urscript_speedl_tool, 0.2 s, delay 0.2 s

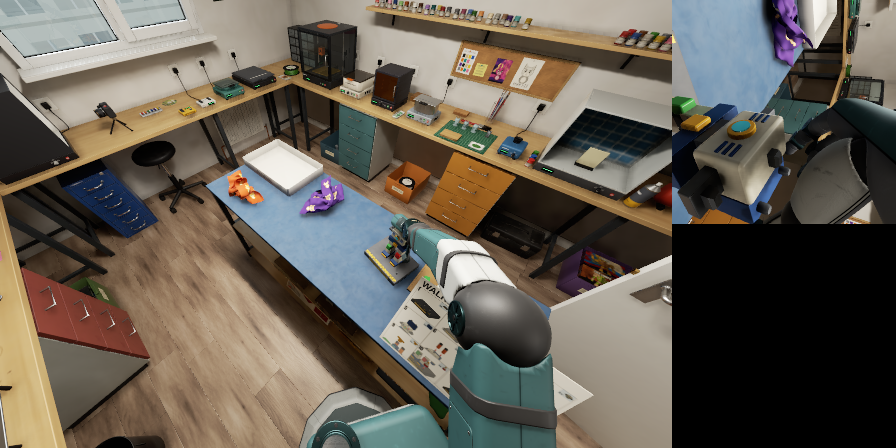R 274 675 512, 58 73 37, -60 8 79, 53, tips 15 0 125, 15 94 126, 6 43 74. Base. Head 77 52. Camera 1688, 0 79 62, 100 0 0

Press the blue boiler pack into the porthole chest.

speedl(in_tool([-0.028, -0.001, -0.035, 0.19, 0.74, 0.70]), a=5)
rq_move(116)
set_thumb([0.000, 0.009, 0.000])
set_index([0.000, -0.010, 0.001])
set_middle([0.000, 0.000, 0.000])
set_base([0.000, 0.000, 0.00])
set_head([0.00, 0.00])
